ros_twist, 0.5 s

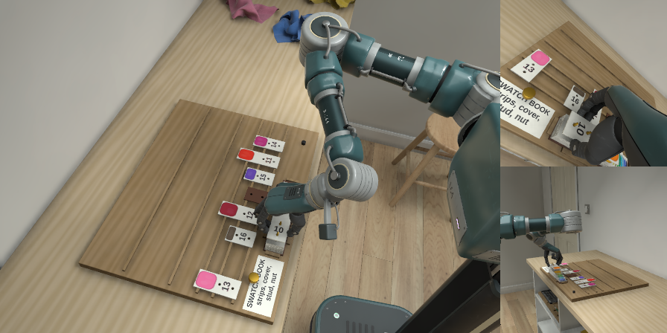R 408 25 76, -1 -1 -100, 99 -12 0, 35, tips 15 21 124, 24 71 125, 6 71 125, -10 42 56, -22 42 51. Base. Camera 442 506 815, 6 -65 -75, -98 -17 7

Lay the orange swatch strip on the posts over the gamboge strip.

twist: {linear: {x: 0.001, y: 0.000, z: -0.024}, angular: {x: 0.00, y: 0.00, z: 0.00}}
gripper: {position: 0.020}
thumb: {thumb_x: 0.000, thumb_y: 0.000, thumb_z: 0.000}
index: {index_x: 0.000, index_y: 0.000, index_z: 0.000}
middle: {middle_x: 0.000, middle_y: 0.000, middle_z: 0.000}
ring: {ring_x: 0.000, ring_y: 0.000, ring_z: 0.000}
little: {little_x: 0.000, little_y: 0.000, little_z: 0.000}
cmd_vel: {linear: {x: 0.000, y: 0.000}, angular: {z: 0.000}}
